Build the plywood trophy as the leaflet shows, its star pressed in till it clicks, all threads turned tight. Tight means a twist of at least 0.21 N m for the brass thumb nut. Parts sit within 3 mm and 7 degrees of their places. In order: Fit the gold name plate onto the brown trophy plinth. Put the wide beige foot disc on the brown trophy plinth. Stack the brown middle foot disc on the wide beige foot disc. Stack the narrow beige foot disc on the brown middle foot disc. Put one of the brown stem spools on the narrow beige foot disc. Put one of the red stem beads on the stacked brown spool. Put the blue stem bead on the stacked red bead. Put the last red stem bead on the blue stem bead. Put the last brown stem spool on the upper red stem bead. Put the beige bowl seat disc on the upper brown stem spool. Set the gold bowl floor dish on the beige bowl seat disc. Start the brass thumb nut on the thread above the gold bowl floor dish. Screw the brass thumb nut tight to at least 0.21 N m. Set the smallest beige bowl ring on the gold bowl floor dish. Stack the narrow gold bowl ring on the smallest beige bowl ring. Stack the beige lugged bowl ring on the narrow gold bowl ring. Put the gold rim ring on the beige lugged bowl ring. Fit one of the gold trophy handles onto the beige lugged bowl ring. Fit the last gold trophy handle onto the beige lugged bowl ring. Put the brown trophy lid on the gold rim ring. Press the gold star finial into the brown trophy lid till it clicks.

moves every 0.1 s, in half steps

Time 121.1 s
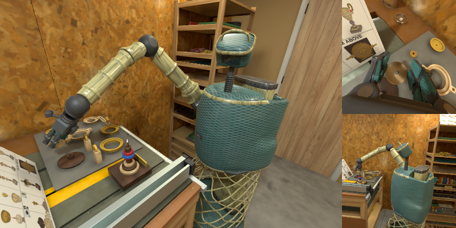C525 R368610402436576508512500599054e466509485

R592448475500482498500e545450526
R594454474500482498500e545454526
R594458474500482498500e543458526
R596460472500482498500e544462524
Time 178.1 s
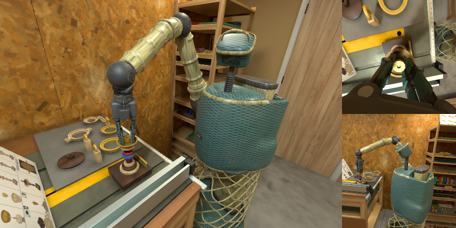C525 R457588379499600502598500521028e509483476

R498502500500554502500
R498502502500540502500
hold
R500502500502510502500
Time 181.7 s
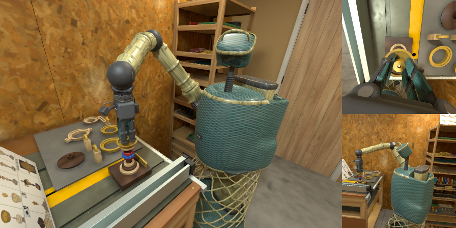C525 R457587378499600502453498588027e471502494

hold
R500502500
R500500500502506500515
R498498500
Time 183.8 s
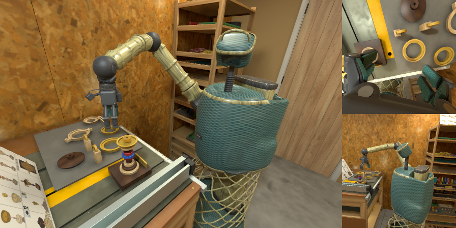C525 R432587408500600501473499596108e467504520

R433524579500518500500e491516559
R433524579500518502500e489516557
R433524579502518502500e490518555
R433526579502518500500e493520552
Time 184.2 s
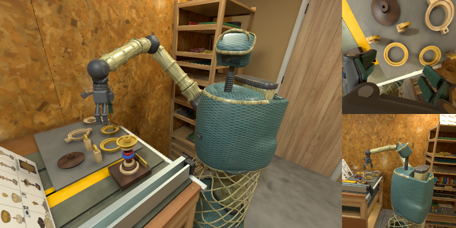C525 R418592425500600501487499599108e464508533

R433528579500518500500e493522550
R433526579500518500500e494522548
R433526579500518500500e492522545
R434528578500516502500e492524543
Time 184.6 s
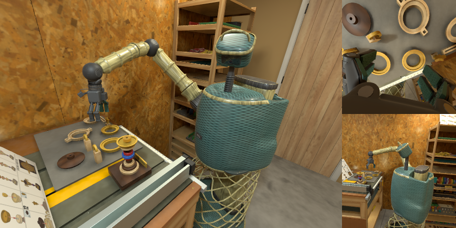C525 R403598443501600501501499600108e463513544

R434528578502516502500e493524541
R435528580502518500500e492524537
R433528579500518500500e492524535
R434528578500518502500e493526533
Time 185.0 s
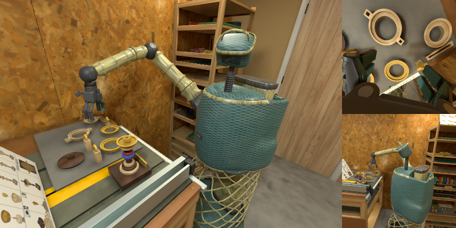C525 R388605461501600501514499599108e461519552

R436530578500518502500e491528531
R436532576500518502500e490528528
R436534576502516500500e489530524
R441534571502512500500e487530520
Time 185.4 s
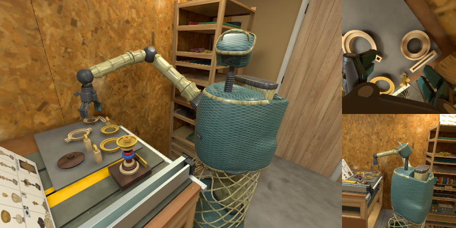C525 R374612478501600500526500596108e458526559

R447532562500508502500e488528518
R465526539500504502500e492518510
R483520521e493512505
R494510507
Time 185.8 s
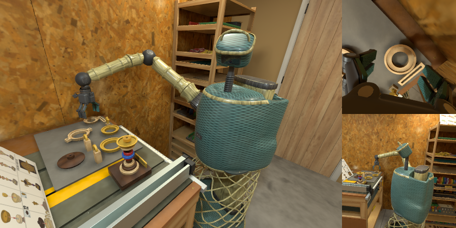C525 R366618488500600500530500595108e456530562

hold
hold
hold
R502510498
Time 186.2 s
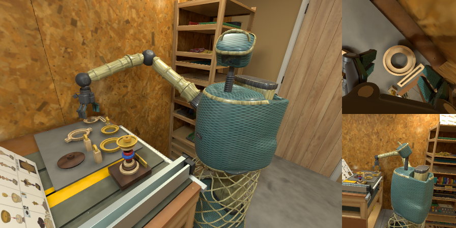C525 R365619488500600500530500595108e456531562

R504524499502502500500
R502538498
R500540498
R502530500
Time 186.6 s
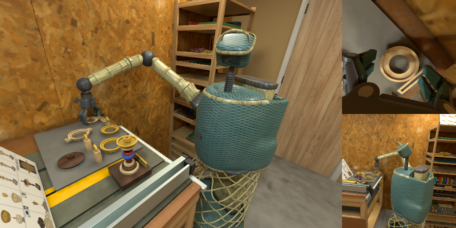C525 R366627488500600501531499595108e455532561

R502518500e495512505
hold
R500502498
hold
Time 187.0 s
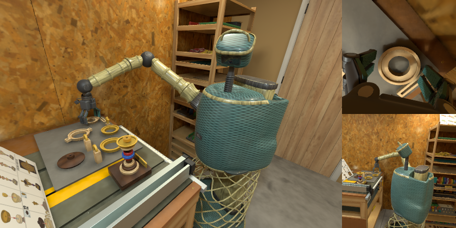C525 R366629488500600501531499595108e454533561

R500498498500500500460
R500498500500500500460
R502500500500500500460
R502500500500500500490
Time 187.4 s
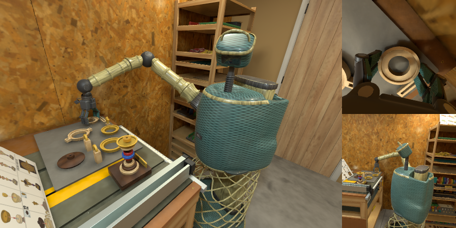C525 R366628488500600501531499595090e454533561

R500500498500500500490
R500500498500500500490
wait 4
R502488500
R505474495
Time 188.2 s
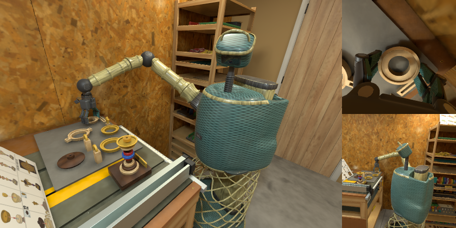C525 R366627488500600501531499595090e454533561

R517454479500496500500
R531440460500492500500e514472493
R548438441500484500500e515470489
R558446431500478498500e514470483
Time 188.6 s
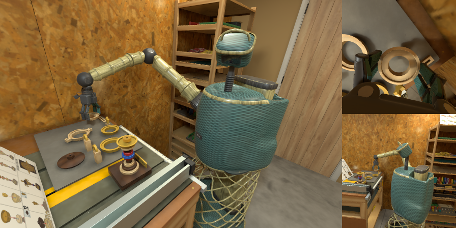C525 R374615478500600501522500597090e457527560

R563452426500474498500e513472478
R564458424500472500500e511474478
R564460422500472500500e510476475
R567462421500472498500e506476473
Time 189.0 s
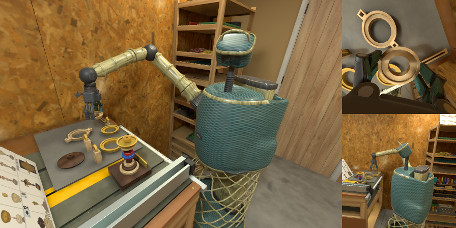C525 R388606462499600501502499600090e460521554

R567466421498472498500e505478470
R567468421498470500500e505478468
R566468422498470500500e504480464
R566468422500472498500e504480462
